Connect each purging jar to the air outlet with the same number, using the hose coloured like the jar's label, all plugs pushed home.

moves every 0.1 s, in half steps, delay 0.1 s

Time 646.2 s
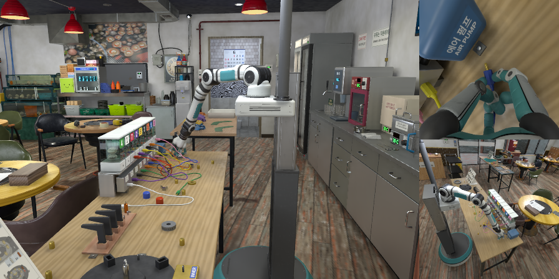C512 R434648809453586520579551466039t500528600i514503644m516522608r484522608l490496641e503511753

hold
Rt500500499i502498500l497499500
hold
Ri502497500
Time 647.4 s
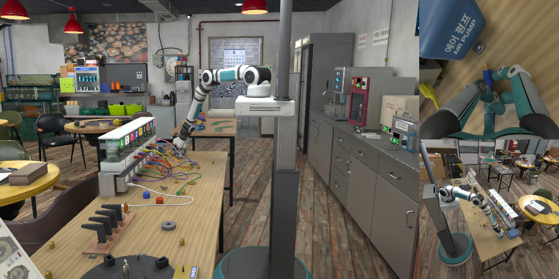C512 R434648809453586520579551466038t500527599i517500642m516522608r484522608l481495641e503512753

Ri507503502
Ri507502502
Rt500500501
Rt500500502i505501502
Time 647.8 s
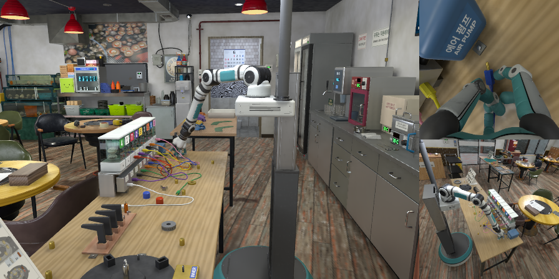C512 R434648809453586520579551466039t500528598i519501643m516522608r484522608l481493642e503511753

Ri503501502
Ri503501500l503501500
Rt500500498
Rt500500499
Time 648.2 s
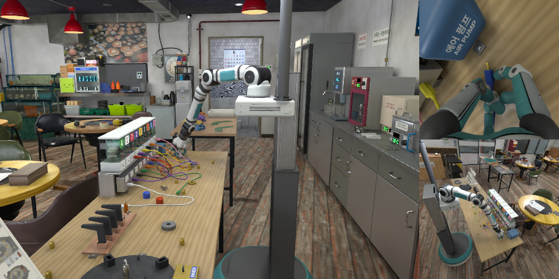C512 R434648809453586520579551466038t500528600i520501642m516522608r484522608l483494642e503511753

Rt500500499i503501500l503501500
Rt500500499i503501499l502501500
Ri503501499
Rt500500501i504501500l500501501
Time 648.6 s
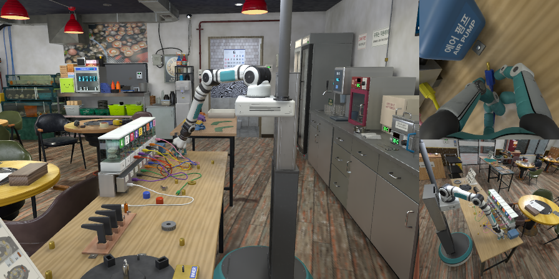C512 R434649809453586520579551466039t500528598i521501641m516522608r484522608l485495642e503512753

Ri505499502
Rt500500502i505498503
Ri504497502l499500501
Ri502497502l499499501
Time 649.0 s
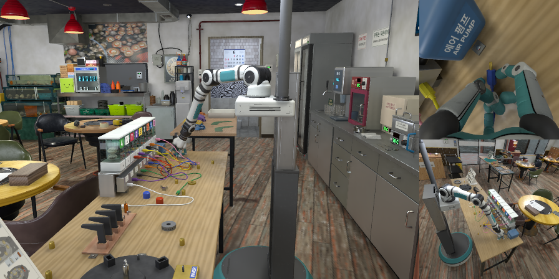C512 R434649809453586520579551466039t500528600i524500642m516522608r484522608l485495643e503512753

Rt500500499i501497502l499499501
Ri498499501l499499501
Ri497501500l499500501
Rt500500499i497503499l499500501
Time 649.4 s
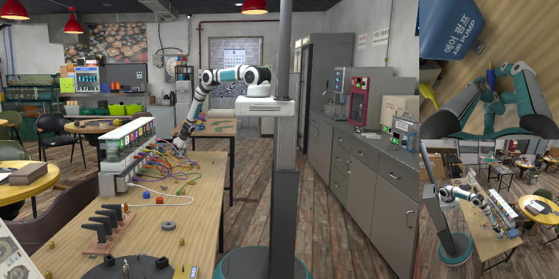C512 R434649809453586520579551466039t500528599i524498643m516522608r484522608l483494644e503512753

Ri497505498l499500501
Rt500500501i497506498l499500501
Ri498505498l499500501
Ri500504498l499500501
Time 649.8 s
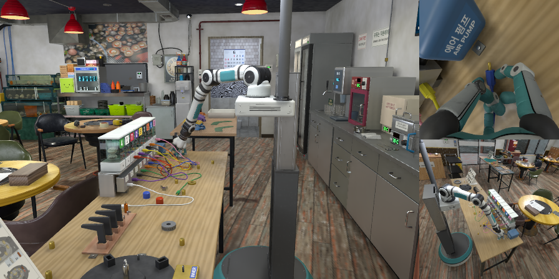C512 R434648809453586520579551466039t500528599i521501642m516522608r484522608l482494645e503512753

R501492497499504498500t500500501i502502499l499499501
R501486497499508496500i504499500
R501486497498516494500t500500499i502495502l499500501
R503492495496522493500i496497501
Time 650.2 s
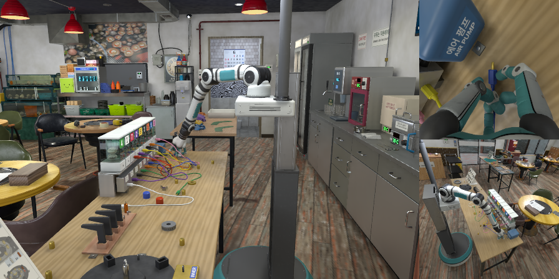C512 R434647809456587521578549462039t500528600i523503641m516522608r484522608l481494646e503510752

R503494495496520495500i496497501
R503494497499518496500t500500499i496497501
R503496497499516496500i496497500
R503496495497514497500t500500501i496497500
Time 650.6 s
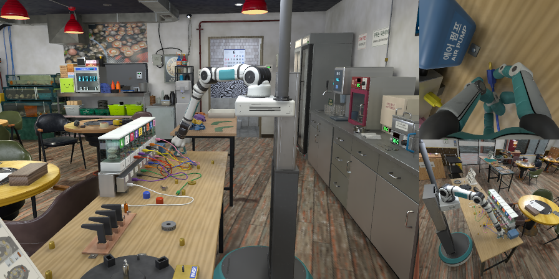C512 R434646809462589526574545450039t500528598i520498643m516522608r484522608l480494647e501508750

Ri497498500
R503496497499504498500i498499501
R504498499t500500501
Ri500500501
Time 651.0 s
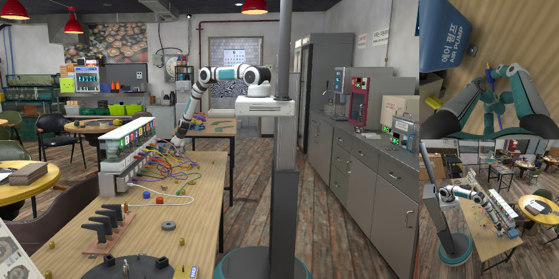C512 R435646809466590526572543446039t500528600i516495643m516522608r484522608l480494647e500508749

Rt500500499i501499502
Rt500499499i502499502
hold
Rt500500499i502499501
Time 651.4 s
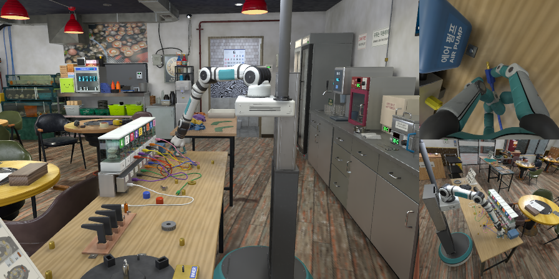C512 R435646809466590526572543445038t500527599i518495645m516522608r484522608l480494647e500508749

hold
hold
Rt500500501i501500501
Rt500500502i500500501
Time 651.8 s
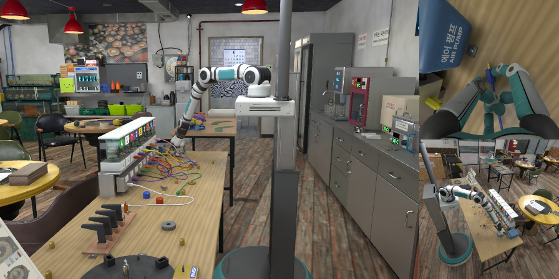C512 R435646809466590526572543445039t500528598i519494646m516522608r484522608l480494647e500508749

hold
hold
R503496497501494502500t500500498
R505494496501490504500t500500499
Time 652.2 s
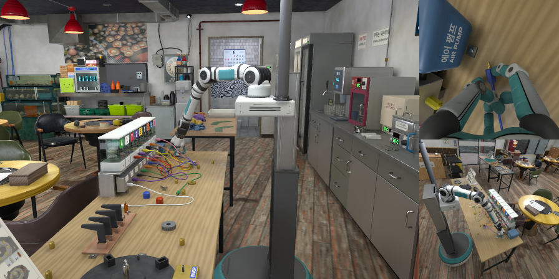C512 R435646809465590526573544447039t500528600i519494647m516522608r484522608l480494647e500508749

R506494498504490505500t500500499
R508496500503490503500t500500499
R508496500503488503500
R506494498504488505500t500500501
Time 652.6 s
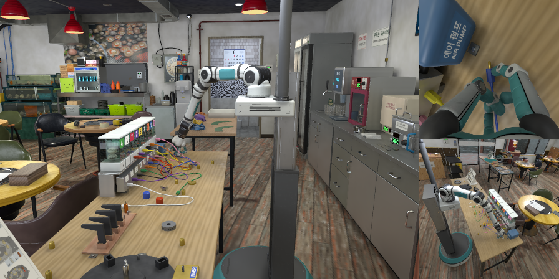C512 R435646809461589525575546453039t500528598i519494647m516522608r484522608l480494647e501507750

R506496498504490505500
R504496499504492505500t500500502
R501498497501506504500
R499498496500520500500
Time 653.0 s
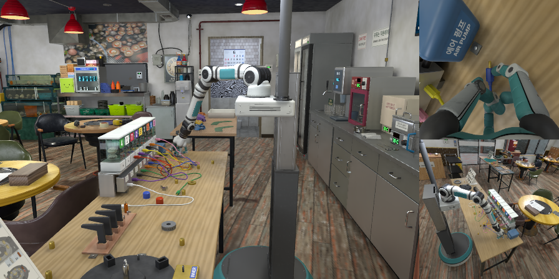C512 R436645809456587525576550458039t500528600i519494647m516522608r484522608l480494647e502506752

R498496494499526498500t500500499
R499496496499524498500
R501496497499520498500
R501498496499516498500t500500499
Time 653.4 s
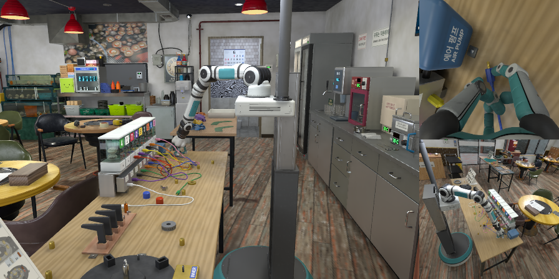C512 R436645809462587531568549445039t500528599i519494647m516522608r484522608l480494647e500506749

R501498496499514498500
R501498497500512500500
R501496497500512500500t500500501
R503498495500516500500t500500502
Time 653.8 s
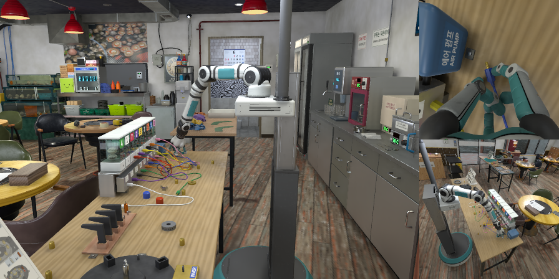C512 R435645809467588534562548438039t500528598i519494647m516522608r484522608l480494647e499506748

R501498496503520501500
R499498496505522503500
R501500496506524505500t500500499
R501502496506524505500
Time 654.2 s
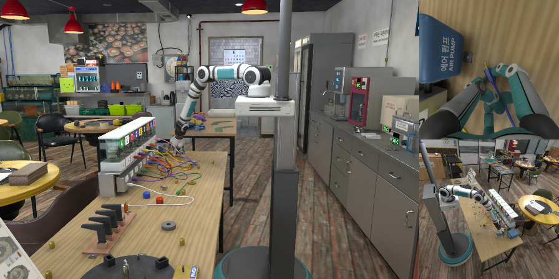C512 R435645808472587541549550429039t500528600i519494647m516522608r484522608l480494647e496506745

R501502497503514503500
Rt500500499
hold
hold
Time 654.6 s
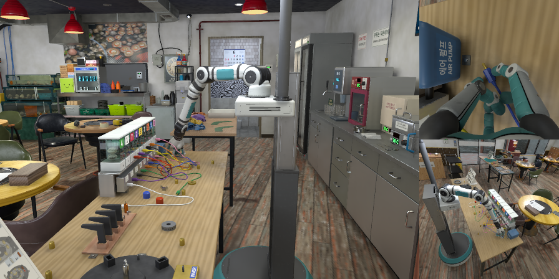C512 R435646808474586544544551426039t500528598i519494647m516522608r484522608l480494647e495507744

R501498497t500500501
Rt500500502
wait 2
Rt500500499
Rt500499499
hold
Rt500500499
hold
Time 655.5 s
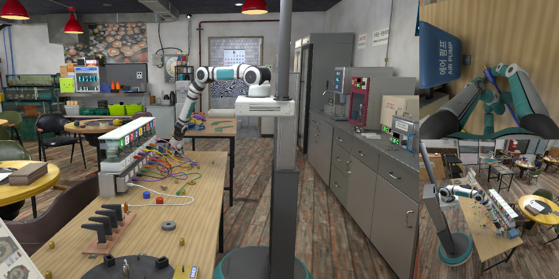C512 R435646808474586544544551426039t500528599i519494647m516522608r484522608l480494647e495507744

hold
Rt500500501
hold
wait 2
Rt500500498
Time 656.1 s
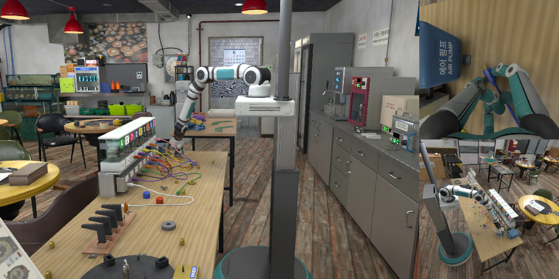C512 R435646808474586544544551426038t500528600i519494647m516522608r484522608l480494647e495507744

R503498497t500500499
Rt500500499
R504498499t500500499
R504498499
R504498499500502500500t500500501
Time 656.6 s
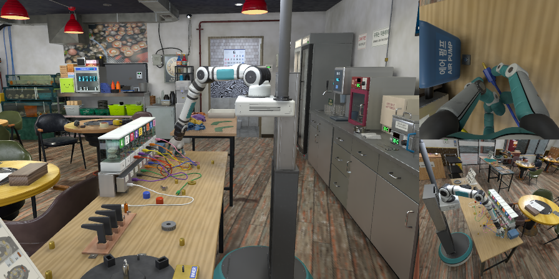C512 R435646808474586544544551426038t500528598i519494647m516522608r484522608l480494647e495507744

hold
R503500497502502499500t500500502
R505502496502504499500
R503508497
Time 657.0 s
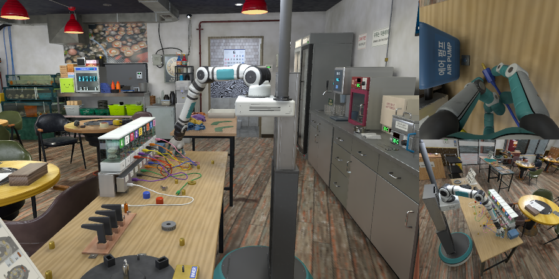C512 R436646808475586545543551426039t500528600i519494647m516522608r484522608l480494647e495508744

R502512499t500500498
R502510499t500500499
Rt500500499
Rt500500499i500499500
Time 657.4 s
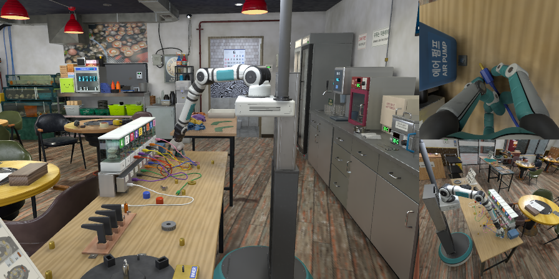C512 R436648808475586545543552426039t500528598i519494647m516522608r484522608l481494647e495510744

hold
Rt500500501
R503498497
R503496497t500500502
R504496499
hold
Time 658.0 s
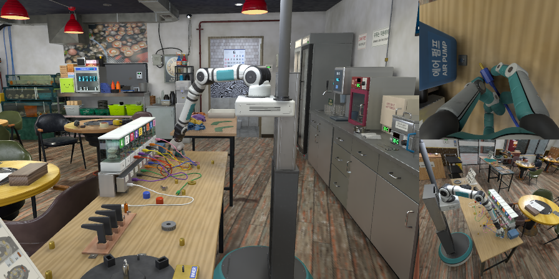C512 R436648808475586545543552426039t500528600i519493647m516522608r484522608l481494647e495509744

Rt500500499
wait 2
R501496497t500500499
hold
Rt500500501
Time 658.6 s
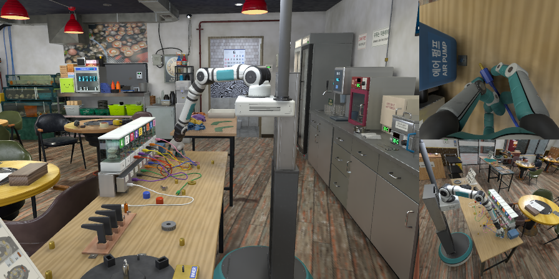C512 R436648808475586545543551426039t500528598i519493647m516522608r484522608l480494647e495509744

hold
Rt500500502
hold
Ri497501500l503501500
Rt500500499i494503497l506502497
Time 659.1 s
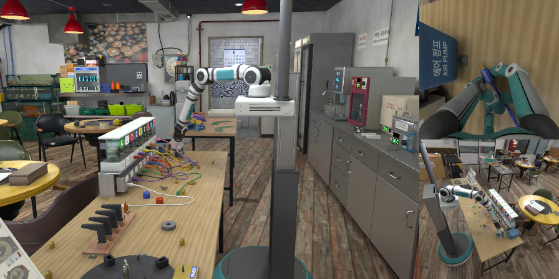C512 R436648808475586545543551426039t500528600i519493647m516522608r484522608l480494647e495509744

Rl506502497
Ri494502497l506502497
Rt500500499i494502497l506501497
Ri494501497l506501497
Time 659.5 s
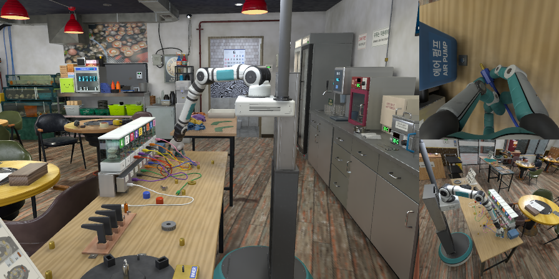C512 R436648808475586545543551426039t500528599i514496645m516522608r484522608l485496645e495509744

hold
Rt500500501
Rt500500502
hold
hold
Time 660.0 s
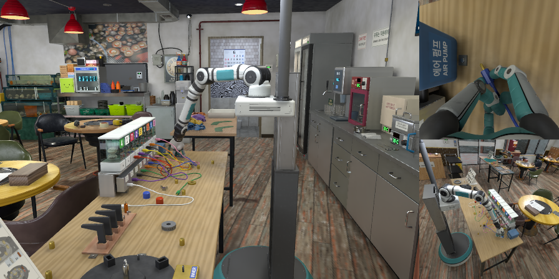C512 R436648808475586545543551426039t500528600i514496644m516522608r484522608l486496644e495509744

R504502499
R504506499
R503506497
hold
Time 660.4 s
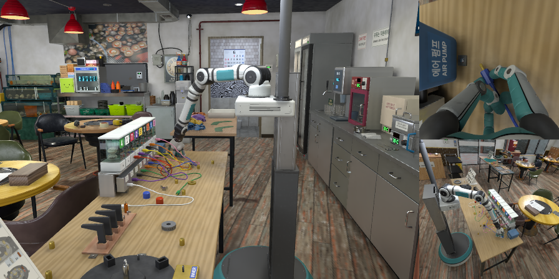C512 R436649808475586545543552426039t500528600i514496644m516522608r484522608l486496644e495510744

hold
hold
Ri485505492l514505493
Ri484505490l516505491
hold
hold
Ri485503491l515503491
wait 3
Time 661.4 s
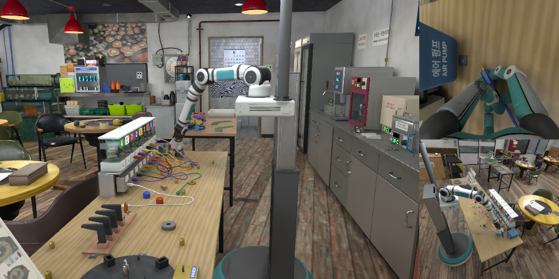C512 R436648808475586545543552426039t500528600i513497644m516522608r484522608l487497644e495510744

hold
R503492497
R503482497
R504482499
hold
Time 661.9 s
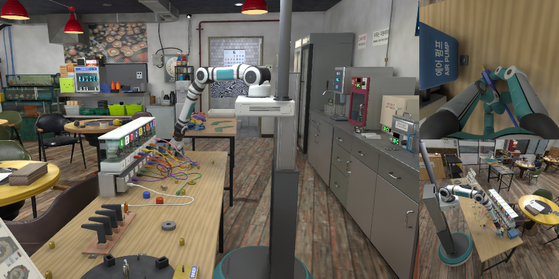C512 R436647808475586545543551426039t500528600i513498644m516522608r484522608l487498644e495508744

hold
R501498497
hold
R501496497498498501500
R504488499496486501500
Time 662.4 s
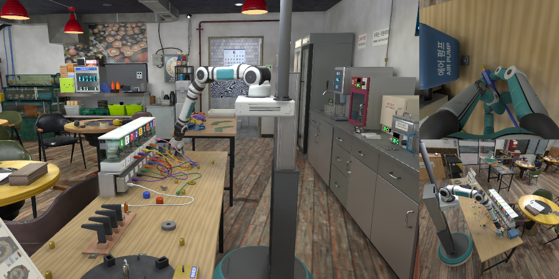C512 R436646808475586544543551426039t500528600i513498644m516522608r484522608l487498644e495507744

R507480502496472499500
R507472502495468497500
R504468501497472497500
R506468500497476499500
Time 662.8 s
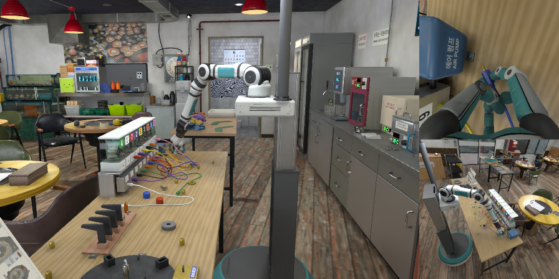C512 R436642809468587537557549434039t500528600i513499644m516522608r484522608l487498644e497503746

R504468501498478501500
R504470499501478502500
R506460498503474503500
R506444500504468505500
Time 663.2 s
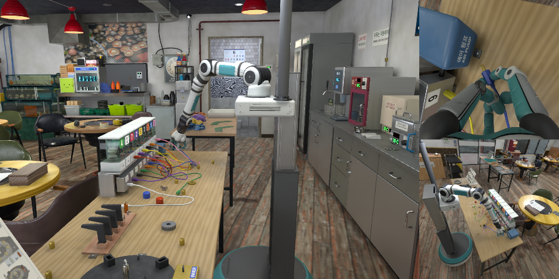C512 R436635809463588530568548444039t500528600i513499644m516522608r484522608l487498644e500497749

R505430496504468505500
R505420488503470503500
R502410479501468502500
R501402470500464500500
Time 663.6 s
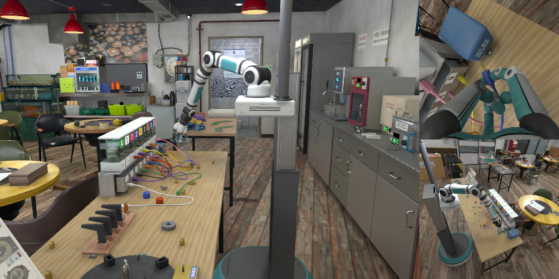C512 R436619807453586522577552463039t500528600i513499644m516522608r484522608l487498644e505485749

R497404457500470500500
R491416442501480502500
R482444428499484503500
R478472417498484501500
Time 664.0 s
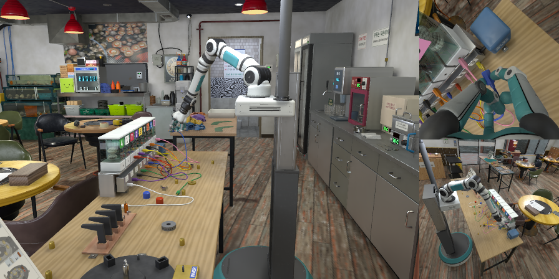C512 R434599795449585512583553480039t500528600i513499644m516522608r484522608l487498644e509466742

R472498408500484500500
R466518404501484502500
R463538415501484502500
R462554432499486503500
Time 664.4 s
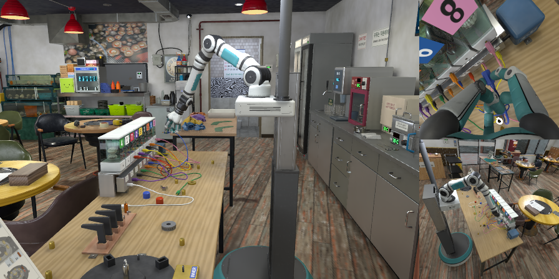C512 R426603775447585506584553490039t500528600i513499644m516522608r484522608l487498644e503465735

R457556457499490503500
R451548477
R464530490
R486510496
